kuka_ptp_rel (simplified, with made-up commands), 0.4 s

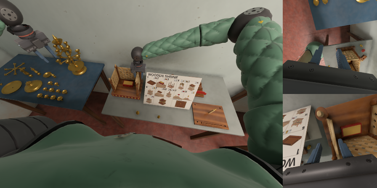R joints 93 14 -114 104 -93 66 -90, 650 123 995, 0 0 -100, 0 100 0, 48. L joints 115 99 -107 124 91 -99 -86, 499 606 1232, 0 0 -100, 93 -38 1, 40. Torso joints 848. Base. Head 9 59. Camera 129 18 1591, 51 8 -86, 16 -99 0

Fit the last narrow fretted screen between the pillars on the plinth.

R: PTP_REL {A1 -0.99, A2 -0.25, A3 -0.59, A4 -0.57, A5 -1.01, A6 -0.61, A7 0.13}
L: PTP_REL {A1 0.01, A2 0.05, A3 0.02, A4 0.04, A5 0.00, A6 -0.02, A7 -0.01}
